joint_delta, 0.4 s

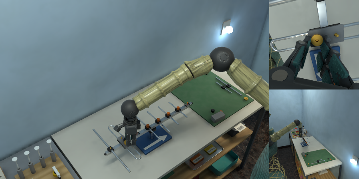R joints 118 -2 55 79 -53 -65 13, 764 210 951, 0 0 -100, 77 -63 0, 25. Torso joints 597. Base. Camera 51 966 2231, 50 -55 -67, -74 -67 0

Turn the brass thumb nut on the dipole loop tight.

R530473459500559530738489 T498 B500500500
